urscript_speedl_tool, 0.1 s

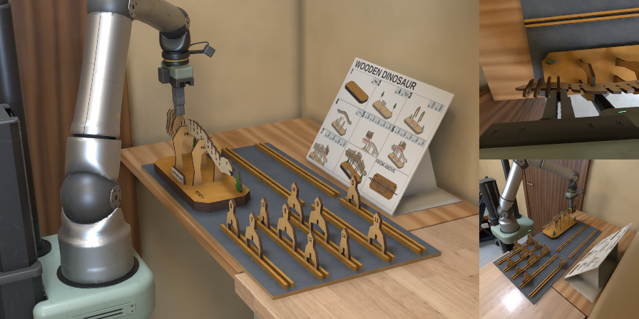R -172 576 1949, 0 100 1, 42 1 -91, 5. Base. Camera 750, -1 34 94, 100 3 0

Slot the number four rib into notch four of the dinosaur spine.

speedl(in_tool([0.001, -0.001, 0.025, 0.00, 0.00, 0.00]), a=5)
rq_move(255)
set_base([0.000, 0.000, 0.00])
